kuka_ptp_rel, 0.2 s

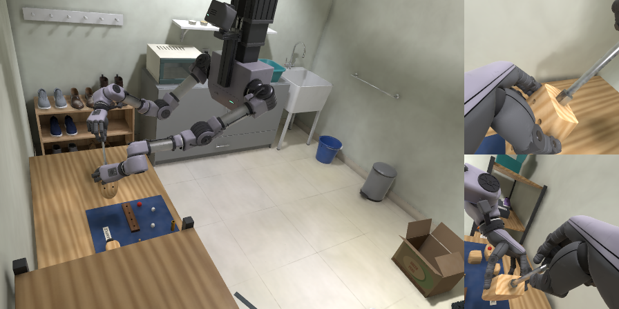R joints 41 6 83 56 -80 -31, 670 -134 375, 14 49 -86, 65 61 45, 15, tips 15 32 125, 22 61 125, 5 62 125, -11 40 66, -27 37 59. L joints 55 -14 33 38 -57 -5, 694 -52 246, -21 -65 -73, -96 29 2, 73, tips 14 -5 124, 25 -92 128, 5 -93 126, -15 -91 121, -31 -61 109. Torso joints 626. Base. Camera 1201 1080 1200, -64 -54 -54, -72 67 18

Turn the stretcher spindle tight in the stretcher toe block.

R: PTP_REL {A1 7.34, A2 1.91, A3 -13.61, A4 11.40, A5 -7.96, A6 -24.64}
R: GRIP(14.6)
L: PTP_REL {A1 0.04, A2 0.01, A3 -0.06, A4 0.02, A5 0.02, A6 -0.02}
L: GRIP(57.8)
